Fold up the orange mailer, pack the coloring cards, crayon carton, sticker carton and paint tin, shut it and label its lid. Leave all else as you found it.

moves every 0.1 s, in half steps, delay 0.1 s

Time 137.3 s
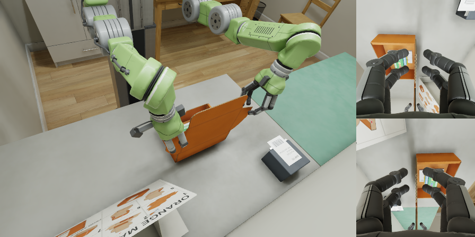C552 R507629326523597512453500588023t518480646i518519647m482519647r482481646e459585386 L575629362477597488547500412023t518520647i518481647m482481647r482519647e551585435

R509538509t500504500i500494500m500494500r500505500 L488540497t500494500i500506500m500505500r500495500
R501512506t500504500i500494500m500494500r500505500 Lt500494500i500506500m500505500r500495500
Rt500504500i500494499m500494499r500505500 Lt500495500i500506500m500505500r500495500
Rt500504500i500494499m500494499r500505500 L500498506t500494500i500506500m500505500r500494500
Rt500504500i500495500m500494500r500505500 Lt500494500i500506500m500506500r500494500
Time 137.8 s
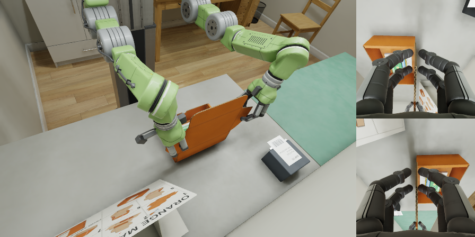C552 R509635327523597512453501588009t518486646i518511646m482510646r482488647e459589387 L574634362478597488547500412006t518511647i518489647m482488647r482512647e550589435

R498498506498502498500t500504500i500496500r500505500 L498500506498496500500t500494500i500506500m500506500r500494500
R491500517489518493500t500504500i500496500m500501500r500505500 L491502517486482495500t500499500i500505500m500506500r500494500
R483504535479534486500t500504500i500496500m500501499r500502500 L481504533475468490500t500495497i500508496m500506497r500493497
R480502543481544484500t500502499i500497499m500494498r500504498e478554546 L475504540477456492500t500486493i500520489m500518490r500481490e460598567
R485502539489552485500t500510495i500485492m500480491r500516492 L473504536482446499500t500477487i500529481m500529481r500471481
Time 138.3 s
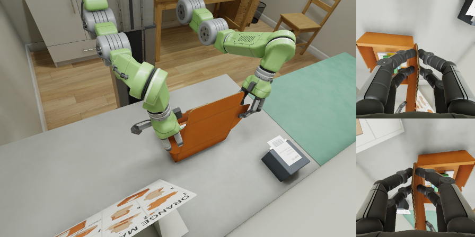C552 R507635330530595497470512595000t518490647i518507647m482509647r482492647e455598396 L572635365486595473561487422000t518509647i518494647m482492647r482507647e545600443

R493506534493556485500t500519490i500474484m500469483r500527484 L478504524486444505500t500475485i500530480m500532479r500470480
R498508528497558486500t500523487i500472481m500465478r500531480 L479508516487444507500i500529481
R502510526499558484500i500474483m500467479 L477508512487442509500t500476486m500531480
R504510528499556482500 L475510512485442511500i500528482
R506510529499556482500i500475484 L475512510483444511500
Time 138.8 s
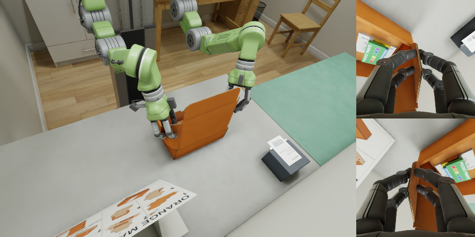C552 R505636339535589472529518594000t518491646i518503644m482506646r482494646e447615415 L566636371504590456594482472000t518507646i518495645m482493646r482506646e534619458

R508510527499556482500 L473510510483444511500
R510510525500556480500 L473510508483444513500
R512510525500556478500 L474510504481444512500
R512510523500556476500 L474510502481444512500
R512510521500554476500 L474510500479446514500
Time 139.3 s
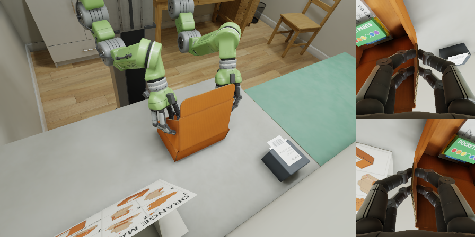C552 R507638344531583453576508565000t518491645i518504645m482506646r482494646e445624426 L561638373521583449596491526000t518507646i518495645m482493646r482506646e525628466

R512512523496548476500 L474512502475450512500
R510516523490542473500 L475516506471456506500
R500530526476528472500 L479530516462472495500
R490542529458512472500 L480542524451490482500
R485550531448500472500 L484548529446500473500
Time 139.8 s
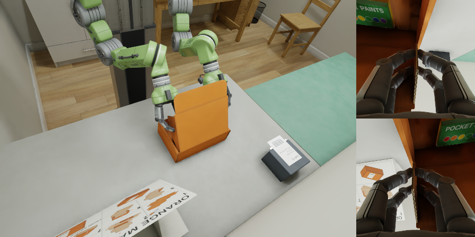C552 R508643349531568434592495538000t518491645i518504645m482506646r482494645e439631436 L556643375538568438583505555000t518507646i518495645m482493646r482505646e519635477

R486552527446496473500 L488552527448504470500
R493538517463496483500 L489536517466504479500
R497518508 L493516507485504493500
R500506502498498500500e496512504 Le497498510
L498502498
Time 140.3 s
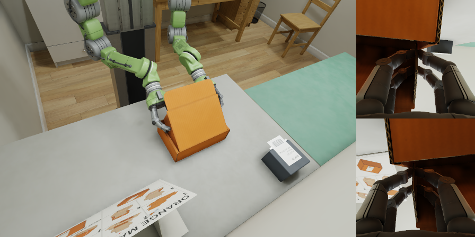C552 R506651353541539417591493542000t518492645i518504645m482506646r482494646e421639453 L554650379545539420585507552000t518507646i518494646m482493646r482506646e513641504

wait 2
Lt500480489i500525485m500527483r500474484
Lt500491496i500511495m500512494r500488494
Lt500501500i500500501m500500501r500500501
Lt500501500i500499500m500499500r500501500
Lt500501500i500499500m500498500r500501500
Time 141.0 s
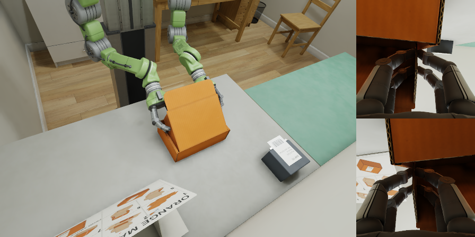C552 R506651353541539417591493542000t518492645i518504645m482506646r482494646e421640453 L554650379545539420585507552000t518509647i518493647m482492647r482508647e513641504

Lt500501499i500498499m500498499r500501499
Lt500504499i500495499m500496499r500504499
Lt500509499i500491500m500492500r500509499
Lt500509500i500491501m500492501r500510500
Lt500507500r500506501
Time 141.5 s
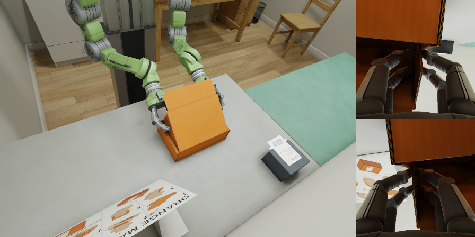C552 R506651353541539417591493542000t518492645i518504645m482506646r482494646e421640453 L553651379545539420585507552017t518518646i518485646m482485646r482516646e513641504

Lt500502501
Lt500498500
L500498502t500501500i500496500m500496500r500503500
L493490517t500503500i500494500m500495500r500504500
L481482537i500495500m500495500
L469474558
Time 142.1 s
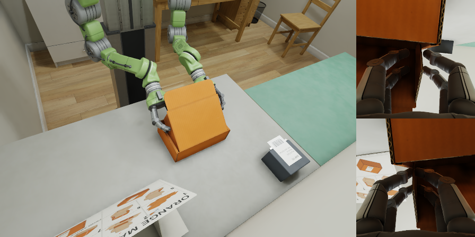C552 R506650353541539417591493542000t518491645i518504645m482506646r482494646e421640453 L552649381545539420585507552027t518522646i518479646m482479647r482521647e513640507

L460466571
L460460571507506491500
Rt500522487i500474485m500467478 L467458561516516479500
L476458544531532462500
L486456527547546444500
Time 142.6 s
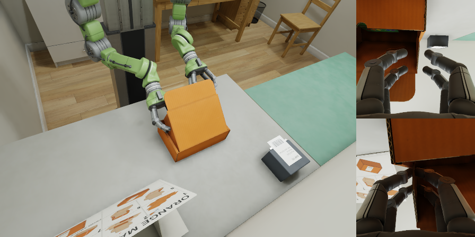C552 R506650353541539417591493542000t518492645i518504645m482506646r482494646e421640453 L543641397544541420588497547030t518523647i518477647m482477647r482523647e514636521

L488456519554554434500
L489456517554556432500
L486456519556556432500
L486454519556556432500
L485456513551554436500
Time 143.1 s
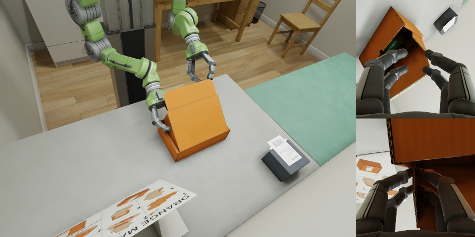C552 R506650353541539417591493542000t518492645i518504645m482506646r482494646e421640453 L539628404534558426571433479030t518523647i518477647m482477647r482523647e513630515

L479460506547548442500
L465468481530532458500
L448480452508514479500
L445492437497504490500
L451500436494500496500t500499500i500502500m500502500r500498500
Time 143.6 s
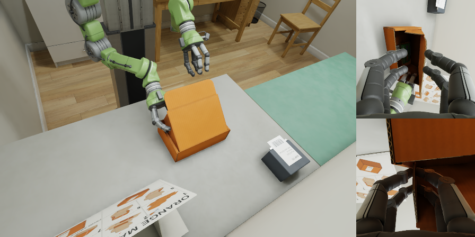C552 R506650353541539417591493542000t518492645i518504645m482506646r482494646e421640453 L529620399537564432530423444030t518523647i518477647m482477647r482523647e515625501

L479518440494500498500t500495500i500505500m500505500r500494500
L510534447m500505500
L519528467t500495500i500505500m500505500r500494500
Lt500495500i500505500m500505500r500494500
Lt500495500i500505500m500505500r500494500
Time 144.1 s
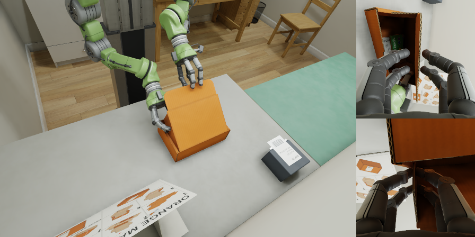C552 R506651353541539417591493542000t518492645i518504645m482506646r482494646e421640453 L527625386538562431529421445019t518517646i518482647m482482647r482516647e514628493

Lt500495500i500505500m500506500r500494500
Lt500495500i500505500m500506500r500499500
Rt500518490i500477487m500471482r500526485 L500500500t500495500i500505500m500506500r500500499
Rt500508497i500490496m500487494r500512495 Lt501500500i500505500m500506500
Rt500499500i500500501m500500501r500500501 Lt500501500i500505500m500506500
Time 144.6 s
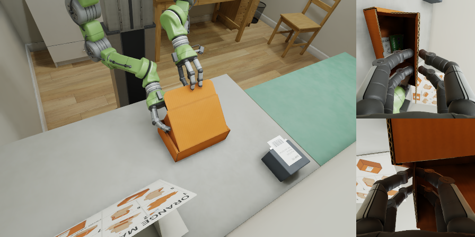C552 R506651353541539417591493542000t518492645i518505645m482506646r482494646e421640453 L527625386538561431529421446005t518511647i518490647m482491647r482512647e514628493

Rt500499500i500501500m500501500r500499500 Li500505500
Rt500499499i500502499m500501499r500499499 Lt500492497i500509496m500509495r500490496
Rt500499499i500502499m500502499r500499499 Lt500482492i500520488m500520487r500478489
Rt500497500i500505500m500504500r500496500 Lt500476487i500528480m500530479r500468482
Rt500492501i500510501m500511500r500490500 Lt500477487i500528481
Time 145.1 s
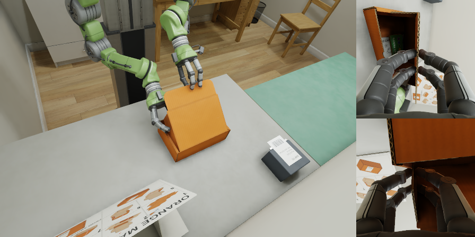C552 R506651353541539418591493542003t518488645i518507645m482509646r482491646e421640453 L527625385538561431529421446000t518509646i518496645m482496645r482510645e514628493

Rt501490501i500510501m500508500
Rt501491501r500494501 Lr500472484
Rt501493501r500498501
R500498502t500500501
Rt500501500i500504500m500504500r500497500
